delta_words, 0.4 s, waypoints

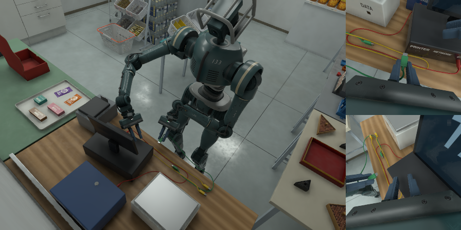R -91 949 689, 41 71 -57, -81 0 -58, 24. L 39 998 729, -35 71 -61, -86 0 50, 16. Base. Camera 1080, 7 74 67, 99 -10 0

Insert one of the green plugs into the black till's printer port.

R left 1 down 6 near 1 tipaway 0 L left 16 down 10 away 2 tipleft 1 close 15 B500500500
